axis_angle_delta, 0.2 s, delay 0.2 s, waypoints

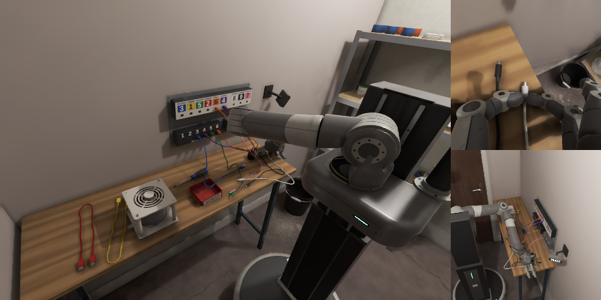R -247 -560 826, -25 -50 -83, -90 44 0, 5, tips 0 -17 157, 30 108 169, 0 11 160, -30 108 170. Base. Camera 655 162 1562, -52 -66 -55, -81 58 7

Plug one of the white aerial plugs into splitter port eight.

position: 0.0 0.0 1.8; rotation: -0.95 -0.07 -0.31 0.4; gripper: 0.0; thumb: 0.0 2.0 -1.3; index: 0.0 -1.2 0.7; middle: 0.0 -3.0 -2.2; ring: 0.0 0.0 -0.1
base: 0.0 0.0 0.0
